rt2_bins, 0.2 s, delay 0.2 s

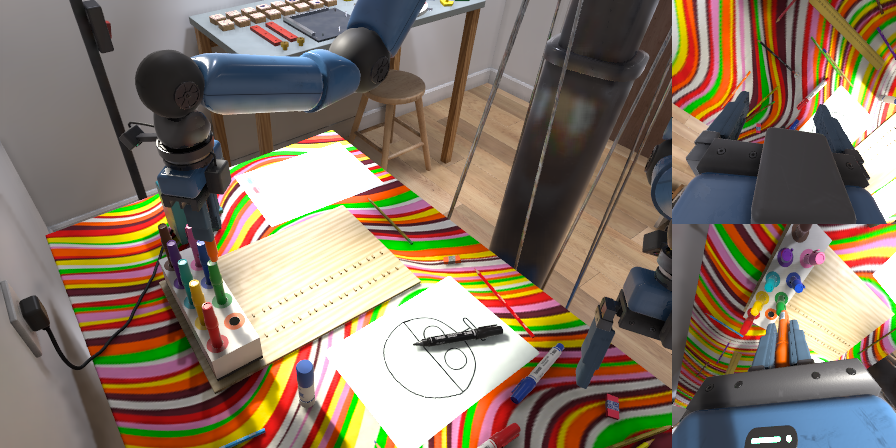R 624 -274 230, -1 0 -100, -88 -47 1, 17. L 508 281 248, 33 9 -94, 26 -97 0, 94. Base. Camera 905 205 711, -57 -47 -67, -64 77 0

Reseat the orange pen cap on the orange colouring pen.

0 131 134 131 128 128 144 254 128 128 128 128 128 128 0 128 128 128
